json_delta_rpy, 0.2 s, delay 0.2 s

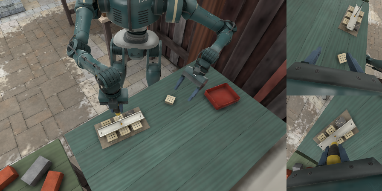R 565 -17 170, 0 0 -100, -11 99 0, 28. L 426 283 135, 44 -45 -77, -72 -70 0, 80. Base. Camera 964 131 837, -59 -5 -81, -8 100 0

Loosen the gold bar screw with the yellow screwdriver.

{"right": {"position": {"x": -1.7, "y": 1.4, "z": -0.2}, "rotation": {"roll": 0.1, "pitch": 0.0, "yaw": -24.6}, "grip": 0.00}}
